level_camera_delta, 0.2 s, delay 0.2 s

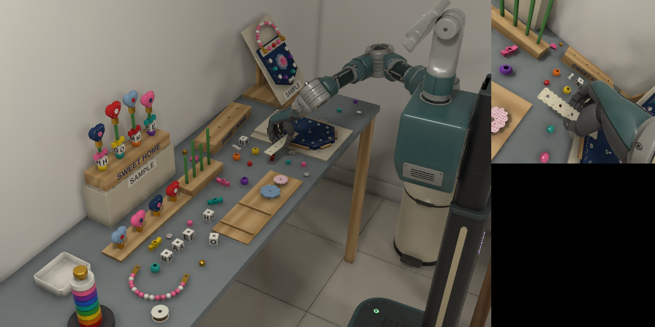R 114 1085 1684, 0 100 0, -85 0 52, 26, tips 16 25 124, 21 66 125, 4 65 125, -13 63 122, -28 62 109. Base. Camera 1155, 0 57 82, 100 0 0

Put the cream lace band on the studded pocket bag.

R528500594500500500485t498505499i500497499m500499500r500499500l500500500
